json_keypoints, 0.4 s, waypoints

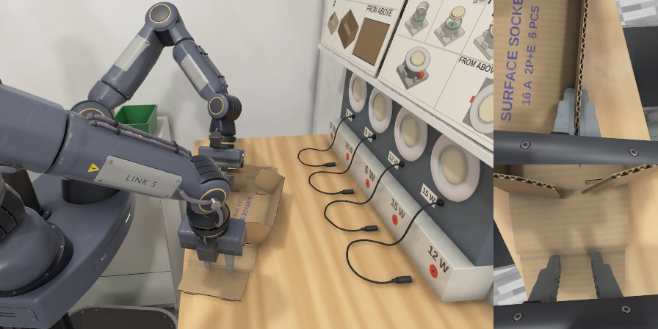R 444 -130 26, 3 24 -97, 99 -13 0, 33. L 408 113 20, -6 -43 -90, -99 14 -1, 2. Base. Camera 538 -608 517, -7 87 -49, 100 7 -1
{"right": {"points": [440.5, -159.1, 142.6, 417.4, -126.9, 26.3, 470.4, -133.9, 26.1]}, "left": {"points": [414.3, 164.5, 128.7, 396.6, 114.9, 20.3, 418.6, 111.7, 20.5]}, "base": [0.0, 0.0, 0.000]}

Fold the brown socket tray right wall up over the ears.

{"right": {"points": [429.9, -203.8, 138.6, 370.3, -191.3, 19.5, 487.8, -204.1, 18.0]}, "left": {"points": [413.3, 164.9, 123.3, 396.6, 115.1, 14.9, 416.4, 112.3, 15.0]}, "base": [0.0, 0.2, 0.000]}
